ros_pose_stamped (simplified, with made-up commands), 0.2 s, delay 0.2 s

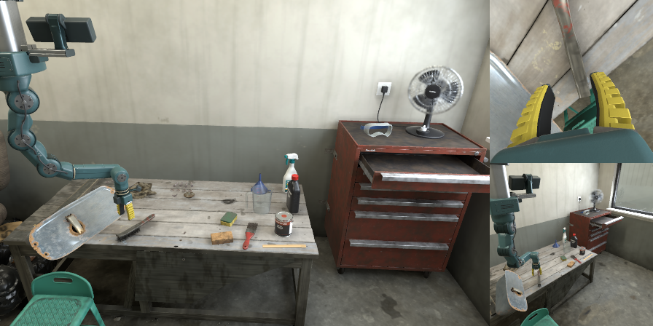R 274 143 116, 0 0 -100, 84 -54 0, 58. Base. Camera 917 -1235 1059, -3 91 -41, 100 3 1
pose: {position: {x: 0.2737, y: 0.1431, z: 0.1163}, orientation: {x: -0.877, y: -0.480, z: 0.000, w: 0.001}}
gripper: {position: 0.0582}
base: {forward: 0.0000, left: 0.0000, turn_left: 0.000}

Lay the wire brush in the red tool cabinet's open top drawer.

pose: {position: {x: 0.2796, y: 0.1430, z: 0.0931}, orientation: {x: -0.877, y: -0.480, z: 0.000, w: 0.001}}
gripper: {position: 0.0575}
base: {forward: 0.0002, left: 0.0000, turn_left: 0.000}
